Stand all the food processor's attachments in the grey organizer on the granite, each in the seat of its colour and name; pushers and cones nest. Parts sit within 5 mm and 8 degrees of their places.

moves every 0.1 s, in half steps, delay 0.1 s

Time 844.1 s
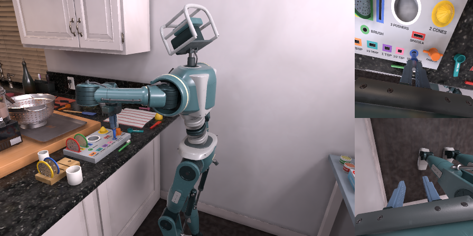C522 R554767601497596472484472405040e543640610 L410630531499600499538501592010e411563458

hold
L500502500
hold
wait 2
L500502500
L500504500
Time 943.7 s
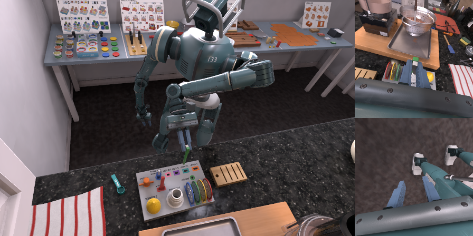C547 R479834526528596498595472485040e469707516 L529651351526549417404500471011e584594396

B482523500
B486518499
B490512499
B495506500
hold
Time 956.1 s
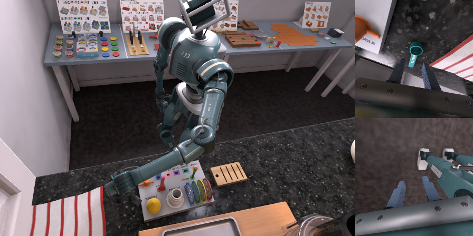C547 R508834564520596480563472427040e493707562 L463711341475591535419500442039e540642358

hold
L497514505500498500500
L493530513
L490538516
L491534514
L494528509
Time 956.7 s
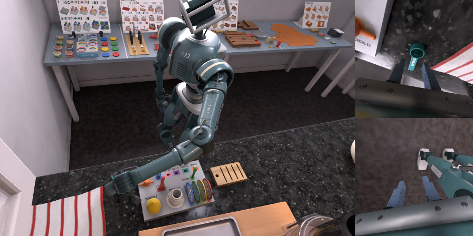C547 R508834564520596480563472427040e493707562 L462715343475591534419500441039e538644359

L494520507
L497510505
hold
hold
L500500498500500500471
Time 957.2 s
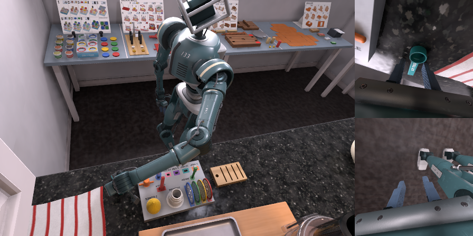C547 R508834564520596480563472427040e493707562 L461720345475591534419500441039e537646359

hold
hold
hold
hold
hold
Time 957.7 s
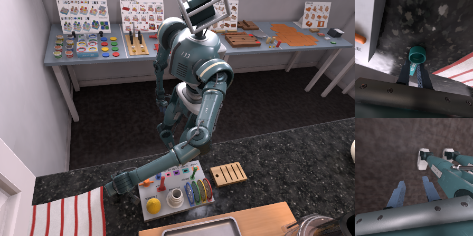C547 R508834564520596480563472427040e493707562 L461720345475591534419500441017e537646359

hold
L500500500500500500493
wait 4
L500480500
L500458500498500500500
L500438498490500498500
L498424498485502495500
L497410495473504492500
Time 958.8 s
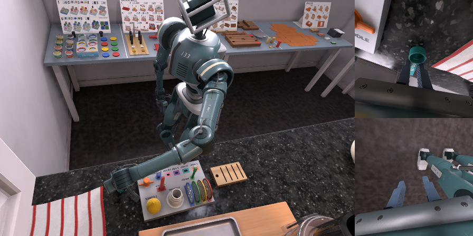C547 R508834564520596480563472427040e493707562 L461712345476592532419499441016e539642358

L493400492463506490500e504432499
L491402492452508486500
L486410491445510482500
L484428490441510477500
L482440490442510475500
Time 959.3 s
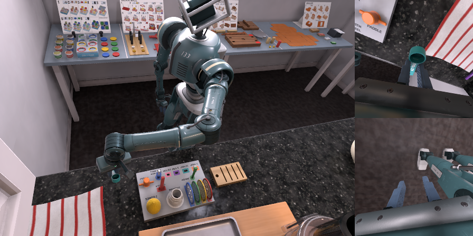C547 R508834564520596480563472427040e494707562 L458686343489599492414486450016e537623359

L484452490444510476500
L484460490444510474500
L483468492443508471500
L481472492443506471500e427476546
L483476492445506470500
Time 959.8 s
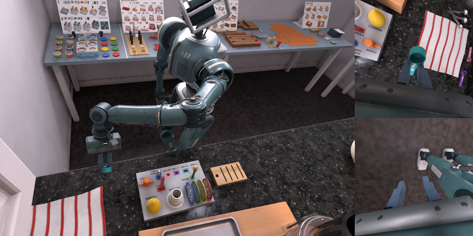C547 R508834564520596480563472427040e493707562 L454675340507586449408486464016e524616366

L485478493447506468500
L489484494448504466500
L491486496449502469500
L494490499468500479500
hold
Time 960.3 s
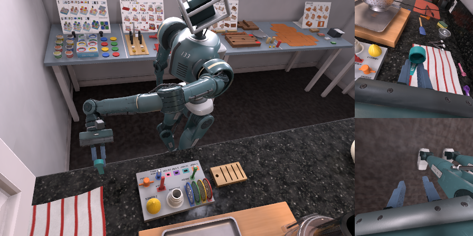C547 R508834564520596480563472427040e493707562 L451670339524547415404498472016e506616379

L502500498
hold
hold
hold
B497500500
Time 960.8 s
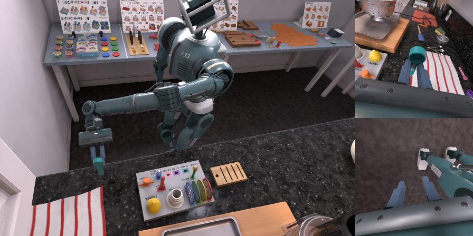C547 R508834564520596480563472427040e493707562 L450669339526542413404500471016e505617380

B490502500
B479504500
B468506500
B458507501
B450508501
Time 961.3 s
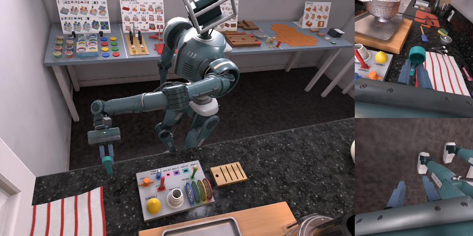C547 R517834567520596480563472427040e501707565 L460669342526542413404500471016e512617383

B443510500
B437511500
B433512500
B432511500
B433511500
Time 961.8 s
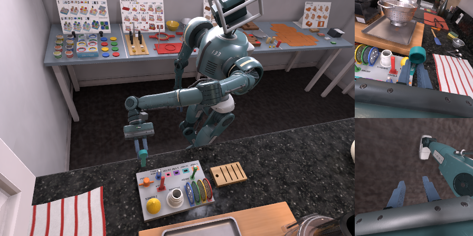C547 R548834576520596480563472427040e530707574 L492669351526542413404500471016e542617391

B436511501
B440511501
B446510500
B454508500
B463506500
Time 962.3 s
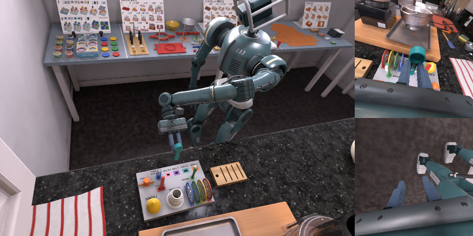C547 R581834586519596480563472427040e567707585 L525669361526542413404500471016e579617403

B473504500
B484503500
hold
hold
hold
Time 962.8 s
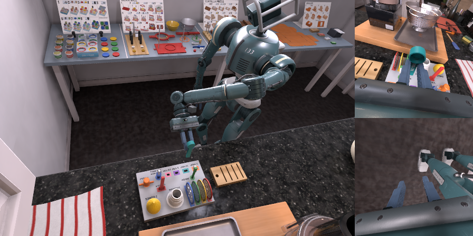C547 R589834589520596480563472427040e574707587 L532669363526542413404500471016e586617405

hold
hold
hold
hold
L510516502
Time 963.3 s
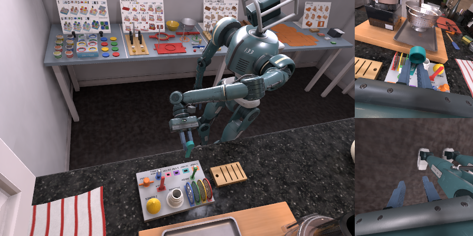C547 R589834589520596480563472427040e574707587 L532669363526542413404500471016e586617405

L518534502
L516558499
L508574500
L504580501
L502574502e492554498
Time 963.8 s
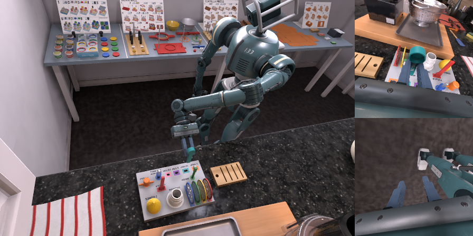C547 R589834589520596480563472427040e574707587 L535682363526542413404500471016e586622404

L500564502e494554499
L500554500
L500542500
L500528500
L500516500
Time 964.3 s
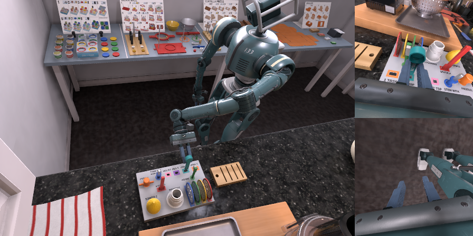C547 R589834589520596480563472427040e574707587 L535697364526542413404500471016e584634404

hold
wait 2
L502502500
L502506500
L500510500
L500510502
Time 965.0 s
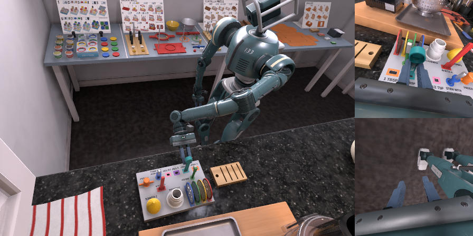C547 R589834589520596480563472427040e574707587 L535699364526542413404500471016e584635404

L500508502
L500506500
L500506498
L500506500
L500508500
